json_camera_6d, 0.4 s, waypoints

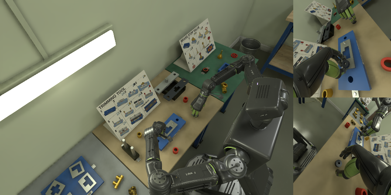R 362 109 1276, 8 61 79, -68 62 -41, 46, tips 15 16 124, 24 77 126, 6 78 125, -10 40 66, -21 39 60. L 94 235 1177, 5 60 80, -43 74 -52, 13, tips 14 -33 123, 26 -68 126, 6 -55 125, -10 -43 56, -22 -42 50. Base. Camera 1143, -6 -60 -79
{"right": {"position": [0.362, 0.109, 1.276], "rotation": [0.733, 0.505, -0.455, -0.676, 0.615, -0.406], "gripper": 0.046, "thumb": [0.015, 0.016, 0.124], "index": [0.024, 0.077, 0.126], "middle": [0.006, 0.078, 0.125], "ring": [-0.010, 0.040, 0.066], "little": [-0.021, 0.039, 0.060]}, "left": {"position": [0.094, 0.235, 1.177], "rotation": [0.903, 0.317, -0.292, -0.428, 0.738, -0.522], "gripper": 0.013, "thumb": [0.014, -0.033, 0.123], "index": [0.026, -0.068, 0.126], "middle": [0.006, -0.055, 0.125], "ring": [-0.010, -0.043, 0.056], "little": [-0.022, -0.042, 0.050]}, "base": [0.000, 0.000, 0.000]}

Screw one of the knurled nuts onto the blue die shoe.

{"right": {"position": [0.362, 0.108, 1.276], "rotation": [0.733, 0.506, -0.455, -0.676, 0.616, -0.405], "gripper": 0.046, "thumb": [0.015, 0.016, 0.124], "index": [0.024, 0.077, 0.126], "middle": [0.006, 0.078, 0.125], "ring": [-0.010, 0.040, 0.066], "little": [-0.021, 0.038, 0.060]}, "left": {"position": [0.098, 0.235, 1.176], "rotation": [0.673, 0.564, -0.478, -0.737, 0.566, -0.370], "gripper": 0.000, "thumb": [0.020, -0.052, 0.116], "index": [0.021, -0.045, 0.118], "middle": [0.006, -0.054, 0.124], "ring": [-0.010, -0.042, 0.056], "little": [-0.021, -0.042, 0.050]}, "base": [0.000, 0.000, 0.000]}
